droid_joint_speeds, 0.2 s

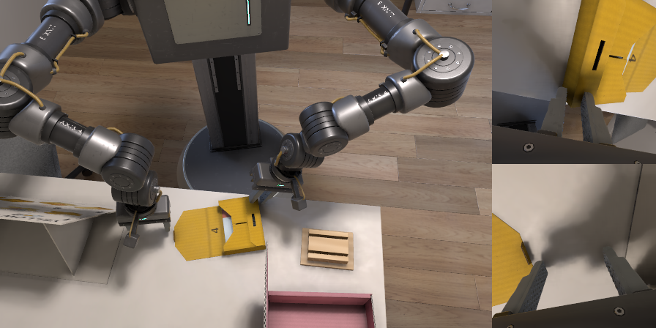R joints 101 21 -119 100 -70 4 -15, 523 -214 30, 1 -12 -99, 3 -99 12, 70. L joints 91 27 -106 110 -48 -2 -6, 479 53 37, 3 -46 -89, 4 -89 46, 19. Torso joints 670. Base. Camera 902 29 905, -52 0 -86, 10 99 -5

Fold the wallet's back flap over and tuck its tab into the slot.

[0.00, 0.01, 0.00, 0.01, 0.00, 0.00, 0.00, 0.37, 0.00, -0.01, 0.00, 0.00, 0.00, 0.00, 0.01, 0.83, 0.000, 0.000, 0.000, 0.00]
